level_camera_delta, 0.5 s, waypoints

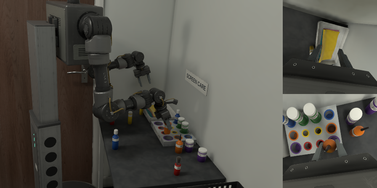R 203 692 1388, 41 91 11, 28 -1 -96, 37. L 73 598 1850, 33 94 9, 91 -35 23, 55. Base. Camera 797, 3 34 94, 100 -7 0

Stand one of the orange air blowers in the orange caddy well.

R523502668500481500496 L500500500 B500500500
